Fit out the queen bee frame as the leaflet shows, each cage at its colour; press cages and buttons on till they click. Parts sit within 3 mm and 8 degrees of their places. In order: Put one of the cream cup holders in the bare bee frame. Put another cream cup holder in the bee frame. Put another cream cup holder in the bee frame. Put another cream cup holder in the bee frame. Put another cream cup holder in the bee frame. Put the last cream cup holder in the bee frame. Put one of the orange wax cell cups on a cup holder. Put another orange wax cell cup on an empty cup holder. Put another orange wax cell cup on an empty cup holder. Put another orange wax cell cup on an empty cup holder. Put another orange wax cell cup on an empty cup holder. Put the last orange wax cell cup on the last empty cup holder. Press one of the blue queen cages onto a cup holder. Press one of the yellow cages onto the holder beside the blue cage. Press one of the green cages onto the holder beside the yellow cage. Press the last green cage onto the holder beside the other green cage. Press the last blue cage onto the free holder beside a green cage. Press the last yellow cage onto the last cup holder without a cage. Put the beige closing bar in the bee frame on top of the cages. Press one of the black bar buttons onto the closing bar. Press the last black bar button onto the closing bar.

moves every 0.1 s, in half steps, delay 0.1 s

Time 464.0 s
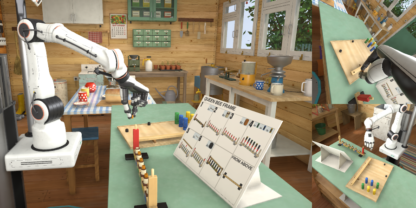C514 R475577535501600501560498580000t522551677i523579678m509563594r486559584l469558576e366486544

R521474397497504502500
R521482397497504502500
R520492400498504501500
R520506407498504501500
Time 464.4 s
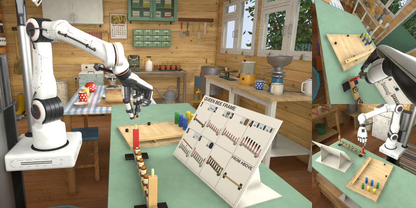C514 R480573512501600501563499578000t522551677i523579678m509563594r486559584l469558576e377486538

R514524428
R509540450496502500500
R503560475497502499500
R499574491
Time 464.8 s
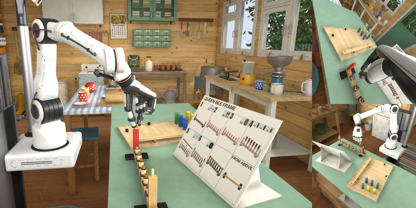C514 R483581501500600501564499577000t522551677i523579678m509563594r486559584l469558576e385487532

R499576498
R498564501
R497548502
R497534502
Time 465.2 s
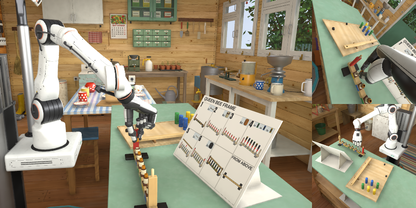C514 R483595500500600500564500577000t522551677i523579678m509563594r486559584l469558576e389488528

R498516504
hold
R497500502
hold
